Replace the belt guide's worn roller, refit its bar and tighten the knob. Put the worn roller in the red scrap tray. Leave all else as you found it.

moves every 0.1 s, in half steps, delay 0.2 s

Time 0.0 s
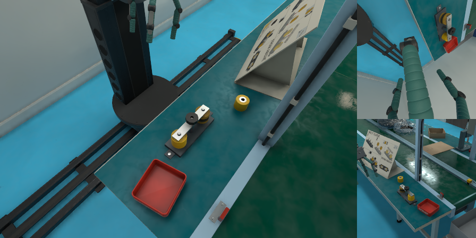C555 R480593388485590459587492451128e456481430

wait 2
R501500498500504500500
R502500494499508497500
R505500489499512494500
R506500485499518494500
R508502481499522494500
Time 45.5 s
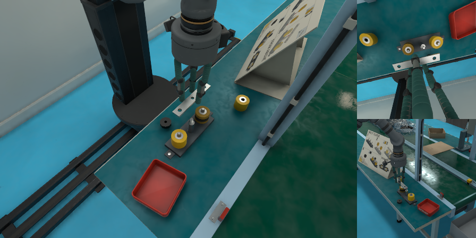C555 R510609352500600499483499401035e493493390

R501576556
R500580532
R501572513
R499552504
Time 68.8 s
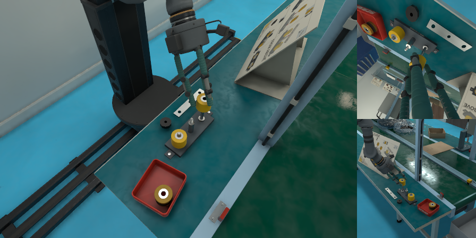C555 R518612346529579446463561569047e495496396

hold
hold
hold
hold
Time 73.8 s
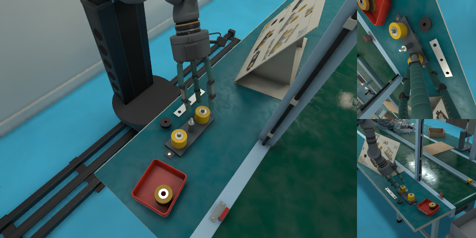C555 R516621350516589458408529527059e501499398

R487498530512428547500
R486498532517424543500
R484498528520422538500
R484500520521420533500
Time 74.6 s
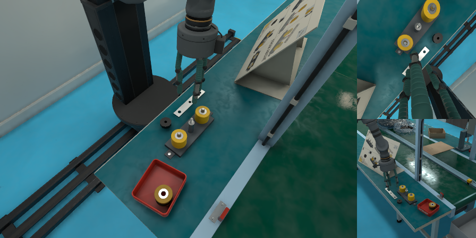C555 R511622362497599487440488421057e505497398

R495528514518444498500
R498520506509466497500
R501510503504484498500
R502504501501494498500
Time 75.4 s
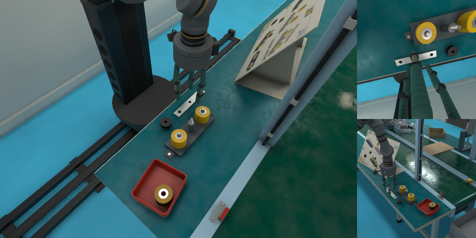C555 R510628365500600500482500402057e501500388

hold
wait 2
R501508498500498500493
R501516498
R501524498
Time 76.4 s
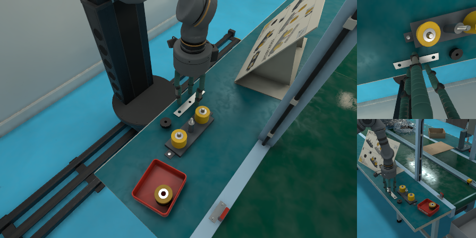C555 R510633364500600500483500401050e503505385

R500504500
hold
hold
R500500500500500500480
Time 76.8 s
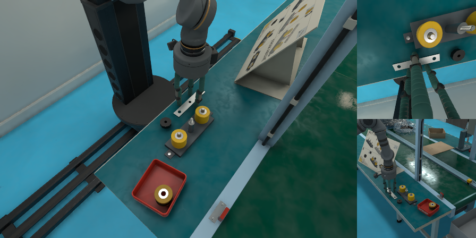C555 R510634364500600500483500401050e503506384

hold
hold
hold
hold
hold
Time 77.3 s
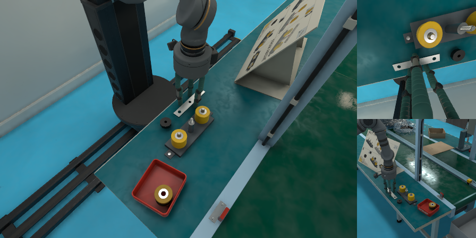C555 R510634365500600500483500401037e503506384

hold
R500500500500500500492
hold
hold
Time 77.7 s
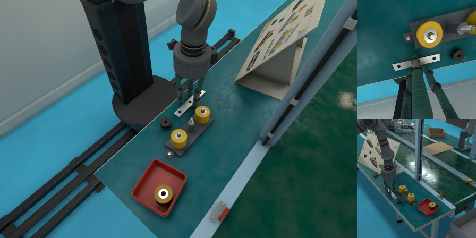C555 R510634364500600500483500401036e503506384

hold
hold
R499480497
R498456492
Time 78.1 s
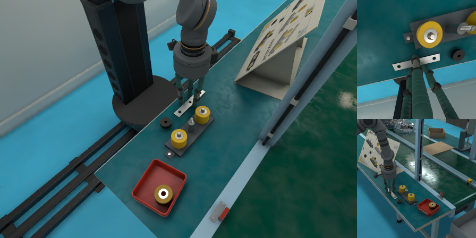C555 R510634364500600500483500401035e503506384

R498436474
R498428453
R496438427
R496454410
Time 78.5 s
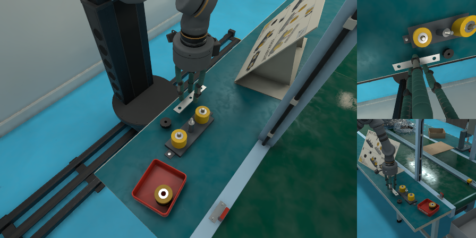C555 R510624360500600500483500401035e501500388

R496466406
R497474416
R498490443
R499504470
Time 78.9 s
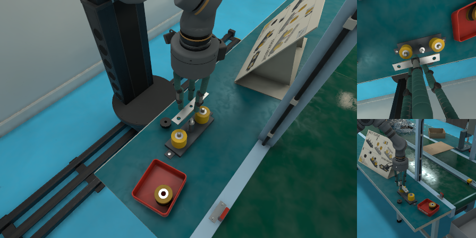C555 R509613340500600501483501401035e496502382

R499508487
R501504496
hold
hold
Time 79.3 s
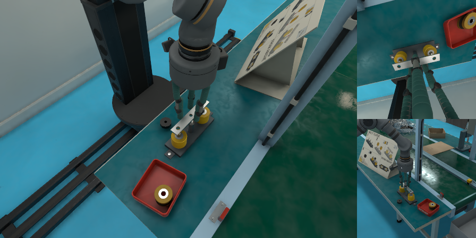C555 R509614336500600501483501401035e495504380

hold
R501500498
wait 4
R501502498
R504502498
R504502498
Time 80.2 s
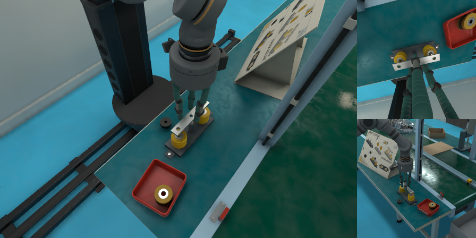C555 R509614335500600500483500401035e495504380

R503504499
R503504499
R503506499
R503508499
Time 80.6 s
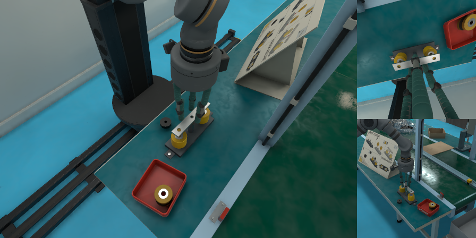C555 R510615335500600500483500401035e496505379

R500510500
R501510498
R501510498
R501510498
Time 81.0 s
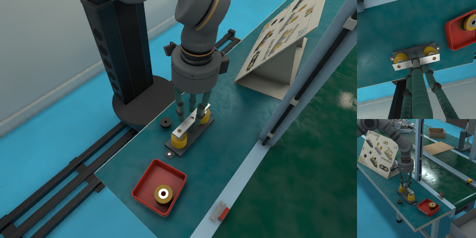C555 R510617335500600500483500401035e496506378

R501510498
R501510498
R503510499
R503510499
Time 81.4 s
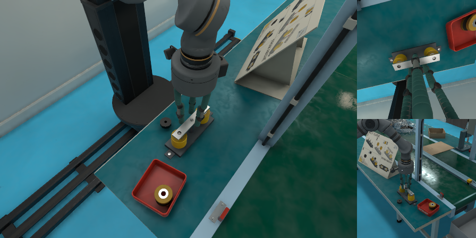C555 R510619335500600501483501401035e496507378

R503510499
R501510498
R501510498
R501502498
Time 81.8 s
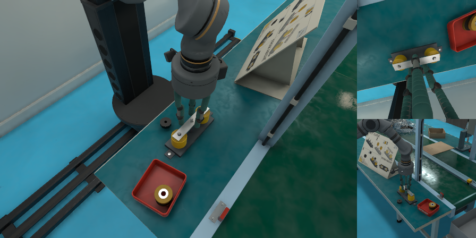C555 R510621335500600500483500401035e496508377

hold
hold
hold
hold
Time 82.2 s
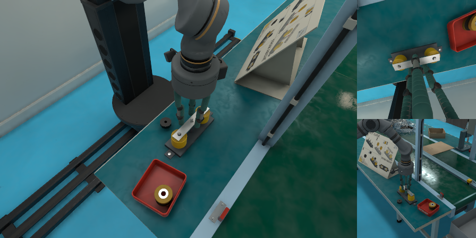C555 R510621335500600500483500401035e496508377

hold
R500500500
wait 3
R500500500500500500515
hold
hold
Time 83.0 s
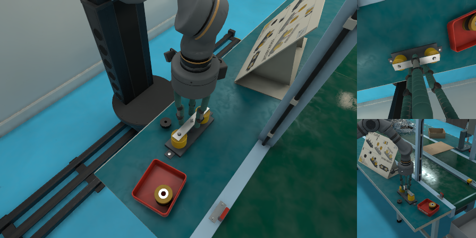C555 R510621335500600500483500401036e496508377

hold
hold
hold
R497482501
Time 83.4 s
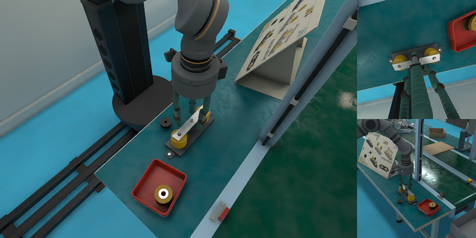C555 R510621335500600500483500401050e496508377

R492464502500496500500
R479462505500474500500
R469472510500448500503
R461488512500430500500
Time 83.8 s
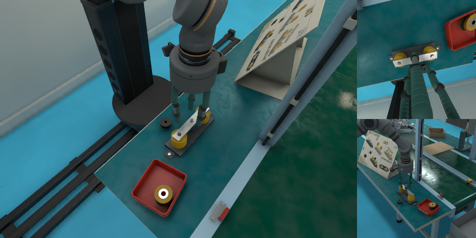C555 R508615336500600500492500400050e494504380

R455502513500422500505
R457514514502418501500
R459524514502420501500
R463538511500438500500
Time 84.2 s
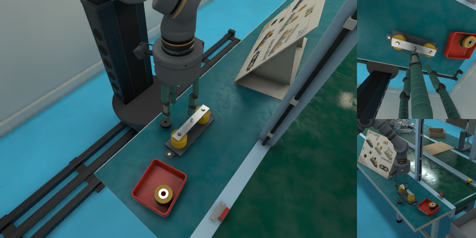C555 R498614338500600500547500412056e488500380

R470548509500462500500
R484542506500482500500
R494530501500494500500
R497516501
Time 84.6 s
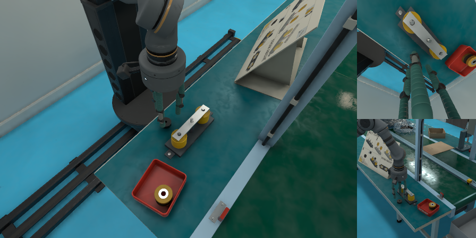C555 R492623340501600500574500432056e484503376

hold
R500502500
hold
hold
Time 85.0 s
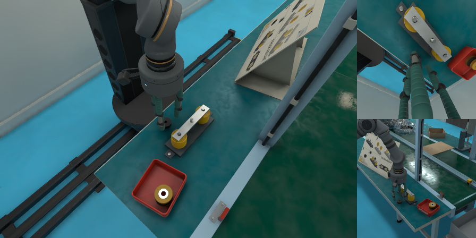C555 R492626340501600500574500433056e484505375

hold
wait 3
R500506500500500500494
R501514503
R502526501
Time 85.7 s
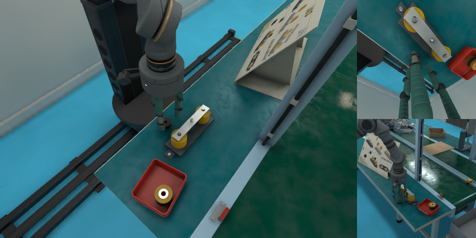C555 R492626340500600500574500432056e484505375

R500532500
R500526500
R500516500
R500508500
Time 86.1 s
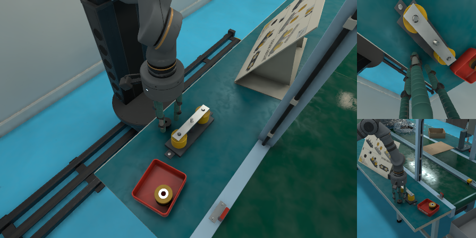C555 R492632341500600500574500432050e485509372

R500504500
hold
hold
hold
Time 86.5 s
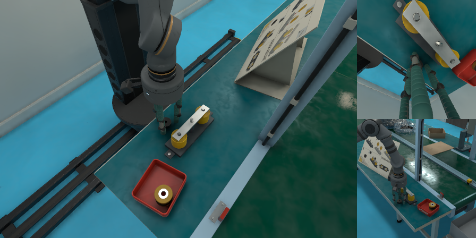C555 R492633341500600500574500432050e485510371

R500500500500500500479
hold
hold
hold
hold
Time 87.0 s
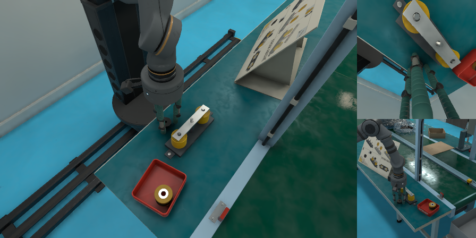C555 R492633341500600500574500432038e485510371

hold
hold
R500500500500500500494
hold
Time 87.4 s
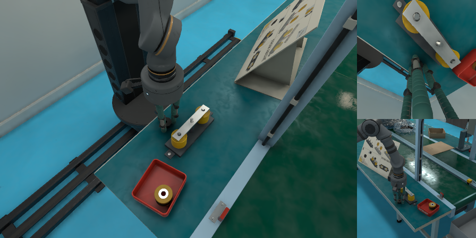C555 R492633341500600500574500432033e485510371

hold
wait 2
R501484498
R504464498
R515444496
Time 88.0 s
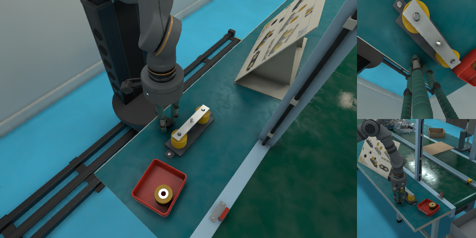C555 R492633341500600500574500432033e484509372

R528432490500496500500
R547436484501492503500
R561446478502490501500
R566458477500490500500
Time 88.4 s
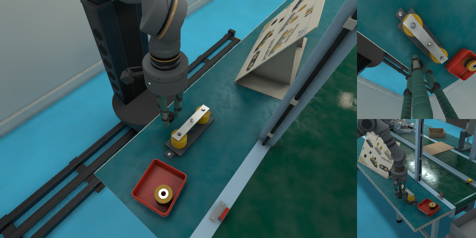C555 R495622339501600499575499433033e486503376

R561470478500490500500
R539490485
R520506492
R507510497
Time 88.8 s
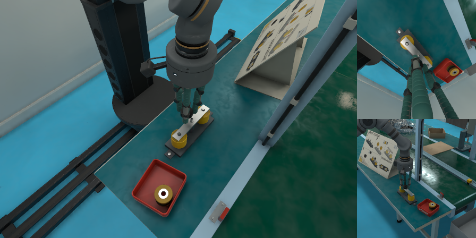C555 R510612334499600500580500440033e494504379

hold
hold
R501500498
R501500498500498500500
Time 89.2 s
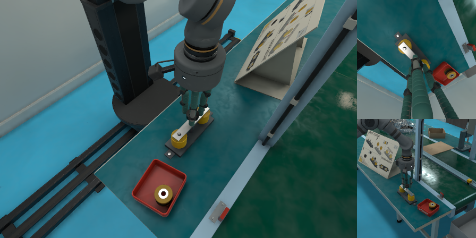C555 R511613334500600500580500440033e494504378

hold
hold
hold
hold
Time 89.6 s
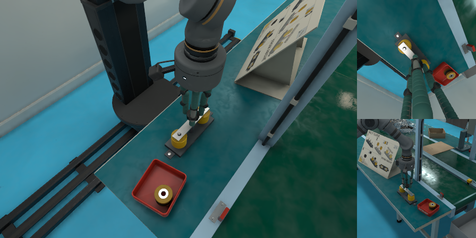C555 R511613334500600500580500440033e494504378

R499502502
R501506503
R501510503
R499510502
R500510500
R500510500
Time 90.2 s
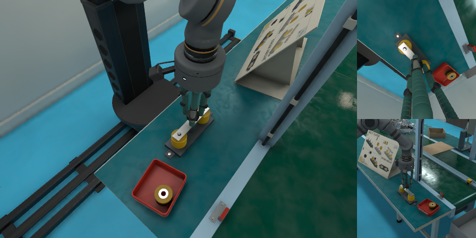C555 R511614334500600500580500440033e494505378

R501510498
R500508500
R500508500
R503510499
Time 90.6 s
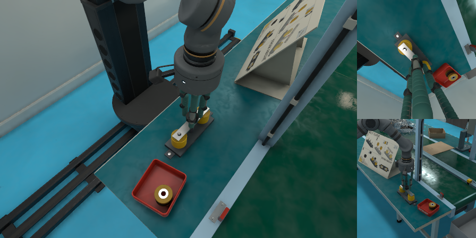C555 R511617334500600500580500440033e494506377

R503512499
R501502498
hold
hold
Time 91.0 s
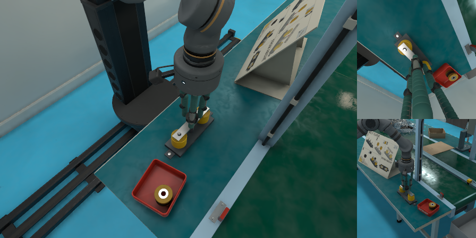C555 R511617334500600500580500440033e495506377

hold
hold
hold
R503502499500546500500
R503502499500592500500
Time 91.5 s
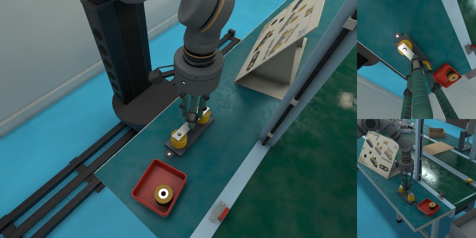C555 R511617334500600500580500440033e494506377

R503504499498608499500
R501504498498610499500
R501504498498612499500
R500504500498610499500
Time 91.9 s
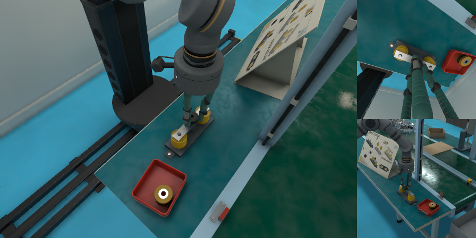C555 R511617334500600500528500404033e496507378

R500502500498610499500
R500502500499610497500
R500504500498610499500
R500504500498610499500
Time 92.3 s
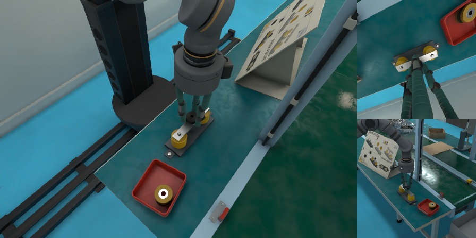C555 R511617334500600500448500415033e497507379

R500504500498610499500
R500504500498610499500
R500504500498610499500
R498504499498612499500
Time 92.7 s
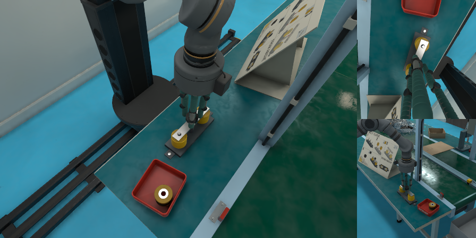C555 R511617334500600500402500481033e499509380

R498504499498612499500
R497504501497610501500
R497504501497610501500
R497502501497610501500
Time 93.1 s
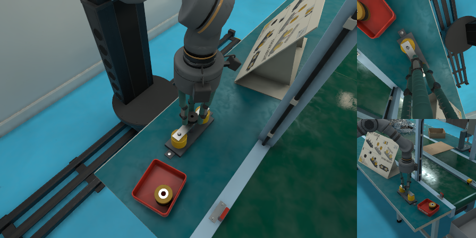C555 R511617334500600501420500560033e500510381

R497502501498610499500
R497502501500610500500
R497502501499610502500
R499502502499610502500
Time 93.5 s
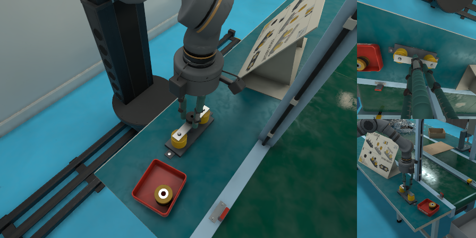C555 R511617334501600500491500600033e501512382

R499502502500610500500
R499502502500608500500
R499502502500608500500
R499502502500602500500
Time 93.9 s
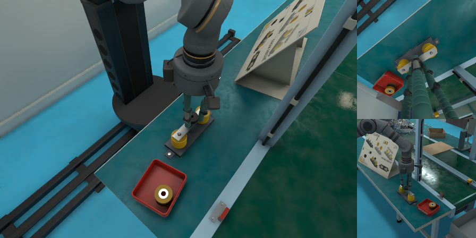C555 R511617334500600500568500574033e501514384

R499502502500564500500
R499502502500522500500
hold
hold
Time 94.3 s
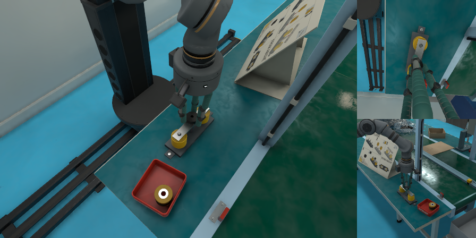C555 R511617334500600500597500523033e502515385

R500500500500500500500
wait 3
R499500502500494500511
R499502502500482500500
R499502502500450500500
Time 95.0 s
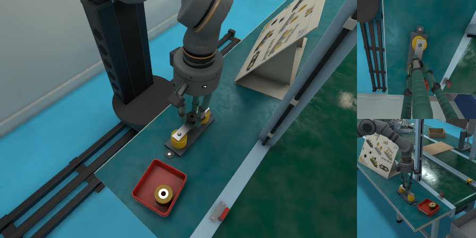C555 R511617334500600500597500522033e502515385

R500500500500414500500
R501498498500398500500
R501500498500396500500
R500500500500398500500
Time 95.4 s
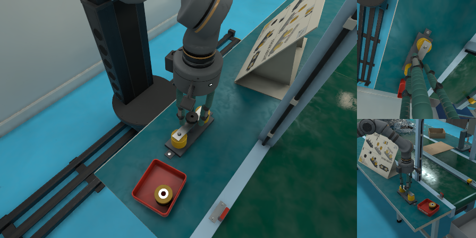C555 R511617334500600500576500565044e501514384

R500500500500398500500
R501500498500396500500
R500500500500396500500
R500500500500398500500
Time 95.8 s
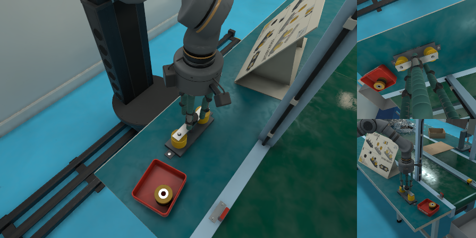C555 R511617334500600500508500600044e501512382

R500500500500398500500
R500500500502396501500
R499500497502396501500
R500500500500398500500
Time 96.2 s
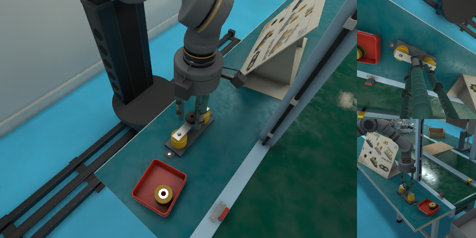C555 R511617334500600500442500582044e500510382

R500500500501398498500
R500498500501396498500
R500500500500396500500
R500500500500398500500
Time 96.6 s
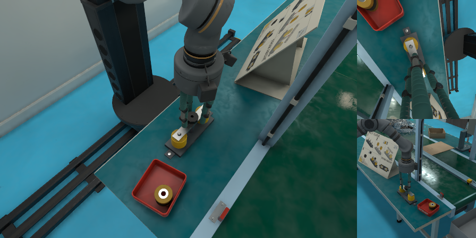C555 R511617334500600500400500507044e498508380

R500500500502398501500
R501500498502396501500
R500500500500396500500
R500500500500396500500
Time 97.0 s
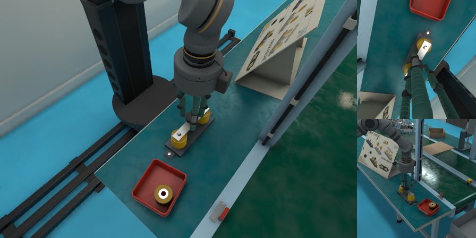C555 R511617334500600500425500434044e497507378

R500500500500398500500
R500500500502398501500
R500500500502396501500
R500500500500396500500
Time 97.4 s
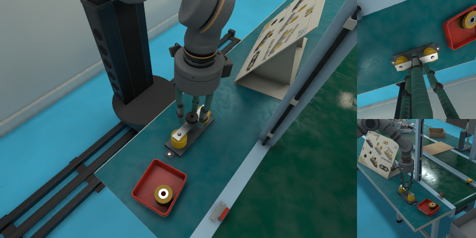C555 R511617334500600499485499401044e496507378

R500500500500404500485
R500500500500446500500
R500500500501496498500
R500500500501550498500
